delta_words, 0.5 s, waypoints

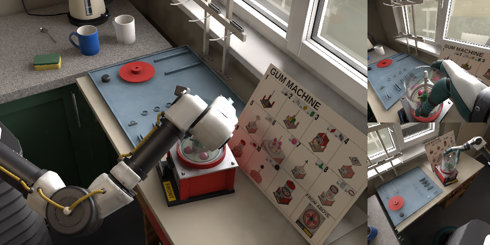R 52 740 854, -35 79 51, 66 -17 73, 96, tips 15 -21 118, 21 113 120, 4 110 124, -12 106 121, -28 104 102. Base. Camera 969, 0 66 75, 100 0 0

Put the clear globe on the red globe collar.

R right 1 down 5t500506502i498484505m503491502r500500501 B500500500
